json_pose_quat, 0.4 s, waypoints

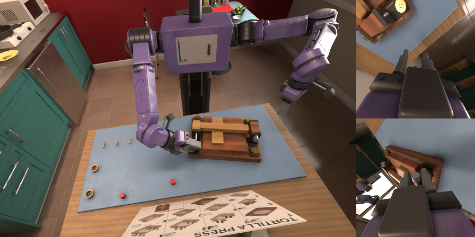R 582 -34 101, -15 71 -69, -9 -70 -71, 32. L 464 335 168, 0 0 -100, -65 76 0, 38. Base. Camera 950 -42 709, -65 -8 -76, -1 100 -9
{"right": {"position": [0.582, -0.034, 0.101], "rotation": [0.386, -0.918, 0.010, 0.088], "gripper": 0.032}, "left": {"position": [0.464, 0.335, 0.168], "rotation": [0.001, -0.349, 0.937, 0.001], "gripper": 0.038}, "base": [0.000, 0.000, 0.000]}

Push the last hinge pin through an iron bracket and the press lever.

{"right": {"position": [0.583, -0.035, 0.104], "rotation": [0.386, -0.917, 0.006, 0.095], "gripper": 0.000}, "left": {"position": [0.463, 0.334, 0.168], "rotation": [-0.001, -0.355, 0.935, -0.001]}}
